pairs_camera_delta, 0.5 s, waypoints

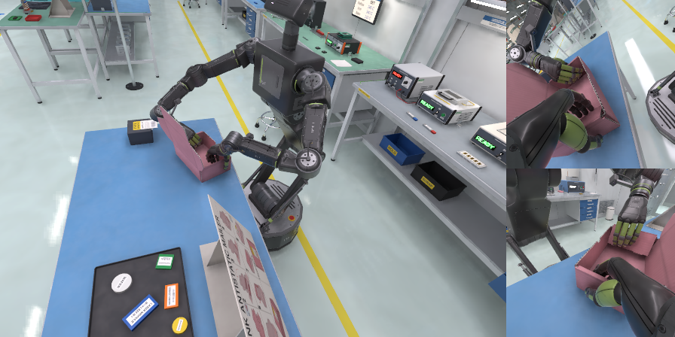R -290 -145 1343, 29 37 88, 77 46 -44, 6, tips 14 47 123, 20 69 125, 4 67 124, -12 64 121, -29 66 109. L -148 -24 1210, -9 74 67, 64 56 -53, 48, tips 15 -16 124, 21 -79 125, 3 -79 126, -12 -79 121, -28 -81 109. Base. Camera 855, 8 -73 -67

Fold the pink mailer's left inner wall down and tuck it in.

R: position x=+3 y=+2 z=+11 rotation rx=+2.4 ry=+2.0 rz=-0.9 grip=-6 thumb thumb_x=+2 thumb_y=+9 thumb_z=-3 index index_x=+1 index_y=-4 index_z=-1 middle middle_x=+0 middle_y=+0 middle_z=-1 ring ring_x=+0 ring_y=+0 ring_z=+0 little little_x=+1 little_y=+0 little_z=+0 | L: position x=+1 y=+2 z=+1 rotation rx=+1.6 ry=+1.5 rz=-0.8 grip=-5 thumb thumb_x=+0 thumb_y=-5 thumb_z=+0 index index_x=+0 index_y=+0 index_z=+0 middle middle_x=+1 middle_y=+0 middle_z=-1 ring ring_x=+0 ring_y=+5 ring_z=+0 little little_x=+0 little_y=+5 little_z=+0 | base forward=+0 left=+0 turn_left=+0.0
